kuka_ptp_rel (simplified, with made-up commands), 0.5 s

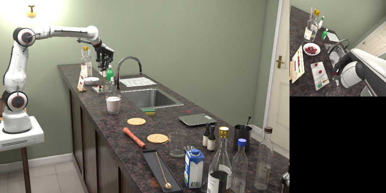R joints -8 8 88 7 58 -53, 658 175 176, 4 3 -100, 81 59 5, 7, tips 21 51 176, 34 80 178, 8 78 177, -15 61 80, -31 60 72. Torso joints 569. Base. Camera -121 -1878 647, 45 84 -29, 88 -47 1

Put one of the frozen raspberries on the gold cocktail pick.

PTP_REL {A1 -0.03, A2 0.12, A3 1.76, A4 1.25, A5 -2.09, A6 -0.31}
GRIP(0.0)
SET_thumb({thumb_x -0.1, thumb_y -7.1, thumb_z 2.3})
SET_index({index_x 0.6, index_y 3.5, index_z 1.0})
SET_middle({middle_x 0.1, middle_y 2.7, middle_z 0.3})
